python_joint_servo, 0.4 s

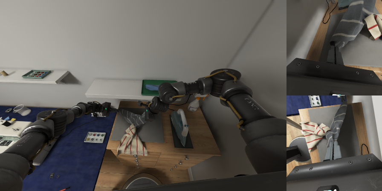R joints 85 22 -104 113 -53 -26 -92, 495 -42 1078, 28 37 -89, 96 -14 24, 2. L joints 62 23 -109 36 -6 54 -157, 649 173 952, 13 -86 -50, -88 13 -45, 2. Torso joints 946. Base. Head -5 45. Camera 132 -7 1644, 70 -6 -71, -9 -100 0
right.servo_j([1.479, 0.390, -1.819, 1.972, -0.920, -0.455, -1.612])
right.gripper.move(0.002)
left.servo_j([1.078, 0.403, -1.896, 0.635, -0.109, 0.947, -2.744])
left.gripper.move(0.002)
torso.move(0.946)
base.move(0.000, 0.000, 0.000)
head.move(-0.087, 0.787)

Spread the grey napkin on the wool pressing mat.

right.servo_j([1.465, 0.401, -1.824, 1.971, -0.909, -0.463, -1.631])
right.gripper.move(0.003)
left.servo_j([1.065, 0.381, -1.895, 0.581, -0.092, 0.972, -2.753])
left.gripper.move(0.003)
